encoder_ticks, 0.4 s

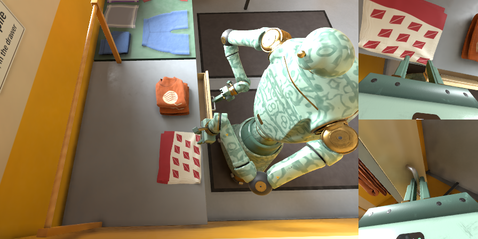R joints 39 56 -121 117 -20 -97 73, 285 -263 722, 84 2 -55, -55 14 -83, 10. L joints 68 16 -74 103 81 -114 101, 490 7 900, 34 -8 -94, -25 -97 0, 44. Torso joints 312. Base. Camera 674 317 1896, -10 -40 -91, -96 27 -1
2495,2681,675,3383,1816,940,2875,10,2822,2230,1206,3219,2974,751,3192,44,312,0,0,2048

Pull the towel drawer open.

2406,2665,685,3395,1791,867,2895,0,2822,2231,1205,3221,2974,751,3193,44,312,0,0,2048
